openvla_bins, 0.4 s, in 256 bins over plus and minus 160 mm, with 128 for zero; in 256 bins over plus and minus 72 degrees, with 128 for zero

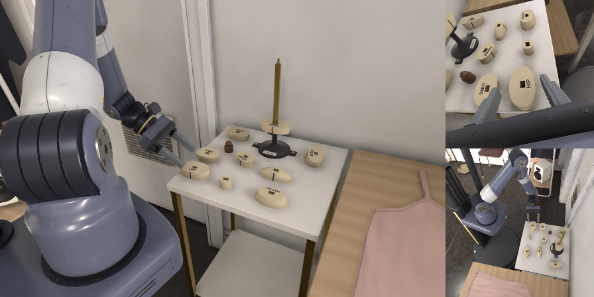R -102 19 817, 78 62 13, -28 52 -81, 69. Base. Camera 507, -5 -84 -54

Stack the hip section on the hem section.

144 150 138 128 128 128 159 128 128 128
